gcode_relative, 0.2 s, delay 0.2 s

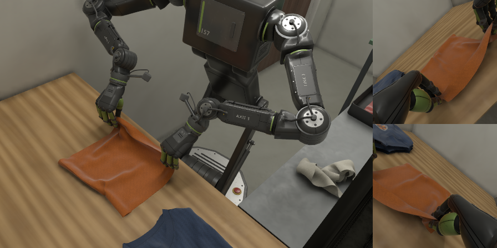R 425 -165 68, -1 13 -99, 100 8 0, 0, tips 16 41 125, 22 51 126, 6 48 126, -12 47 122, -28 49 109. L 435 81 64, 0 -4 -100, -94 35 -1, 0, tips 16 -40 125, 23 -53 126, 4 -53 126, -13 -47 122, -27 -49 109. Base. Camera 1126 504 964, -65 -36 -67, -57 81 11

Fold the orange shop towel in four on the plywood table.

T1 G91 G1 X5.0 Y-0.8 Z16.2 A0.0 B-1.1 C-0.5 S0.0
T2 G91 G1 X14.3 Y-1.3 Z17.3 A-0.3 B-0.7 C0.5 S0.0
